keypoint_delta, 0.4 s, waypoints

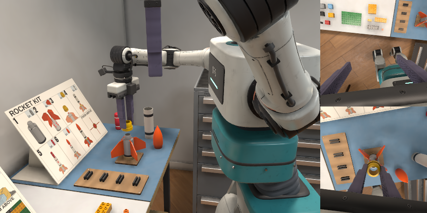R -140 434 979, 0 100 0, 52 0 86, 35. L -13 118 568, 0 100 0, -1 0 100, 128. Base. Camera 590, -1 35 93, 100 3 0

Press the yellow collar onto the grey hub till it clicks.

R500507500507500511494501489 L500500500 B500500500
